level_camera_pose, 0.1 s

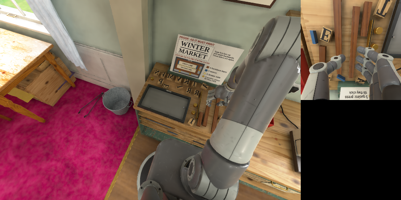R 439 771 422, -4 100 1, -93 -4 37, 31, tips 0 -28 176, 30 26 178, 0 26 178, -30 26 178. Base. Camera 877, 0 87 50, 100 0 0
R610693355496600501407496537031t500500500i500500500m500500500r500500500 B500500500

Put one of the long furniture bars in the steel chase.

R608697357496600502407496537031t500500501
